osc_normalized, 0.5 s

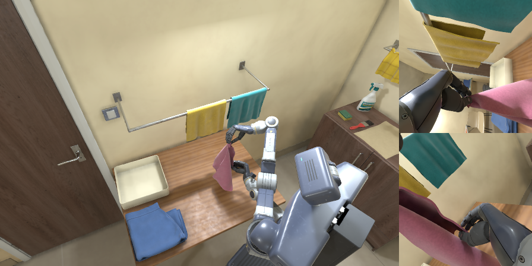R 488 -124 1005, 96 23 -18, 24 -97 0, 9, tips 15 34 125, 21 58 125, 4 57 125, -13 55 122, -28 58 109. L 515 -102 1207, 9 75 -66, -90 -21 -37, 1, tips 16 -37 125, 22 -52 126, 4 -53 126, -12 -47 122, -28 -49 109. Base. Camera 9 609 2159, 50 -48 -72, -69 -72 0

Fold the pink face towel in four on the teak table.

[0.000, 0.000, 0.000, 0.000, 0.000, 0.000, 1.00, 0.000, 0.064, -0.002, 0.001, -0.055, -0.002, -0.001, -0.055, -0.001, 0.000, -0.035, -0.005, 0.003, -0.040, 0.001, 0.000, 0.000, 0.000, 0.000, 0.000, 0.000, 1.00, 0.000, 0.000, 0.000, 0.000, 0.000, 0.000, 0.000, 0.000, 0.000, 0.000, 0.000, 0.000, 0.000, 0.000, 0.000, 0.000, 0.000, 0.000]
